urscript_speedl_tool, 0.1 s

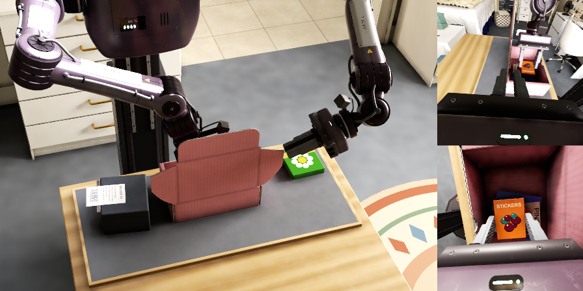R -10 1190 1123, 29 95 8, 27 0 -96, 55. L 184 1065 1096, -90 34 -27, -28 0 96, 12. Base. Camera 2151, 1 69 72, 100 -2 0

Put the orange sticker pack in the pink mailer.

speedl(in_tool([0.000, 0.000, 0.000, 0.00, 0.00, 0.00]), a=5) # right
rq_move(94) # right
speedl(in_tool([-0.003, -0.003, -0.001, 0.00, 0.00, 0.00]), a=5) # left
rq_move(226) # left
set_base([0.000, 0.000, 0.00])
